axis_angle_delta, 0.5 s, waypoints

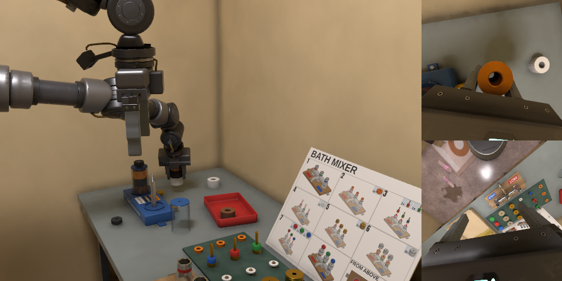R 525 -49 427, 0 0 -100, 0 100 0, 110. L 535 740 66, 1 45 -89, 100 0 1, 45. Base. Camera 630 -770 623, 2 96 -27, 100 -3 -2

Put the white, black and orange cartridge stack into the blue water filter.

right position: 0.0 -0.1 0.0
left position: -4.6 -15.0 11.0; rotation: 0.01 0.00 -1.00 26.3; gripper: 3.8
base: 0.0 0.0 0.0
